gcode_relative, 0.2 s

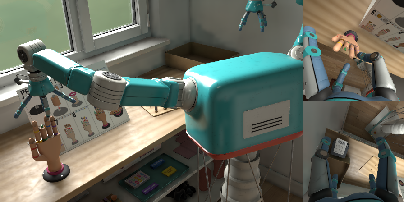R 437 -324 328, 0 0 -100, 0 100 0, 126, tips 0 -73 123, 72 0 123, 0 72 123, -72 0 123. L 151 705 259, 3 0 -100, 100 9 3, 28, tips 0 21 123, 96 0 109, 0 -21 123, -96 0 109. Base. Camera -936 692 797, 84 -28 -46, -35 -93 -7

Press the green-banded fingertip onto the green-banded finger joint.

T2 G91 G1 X13.5 Y-26.1 Z9.3 A0.0 B-0.1 C-0.5 S28.1
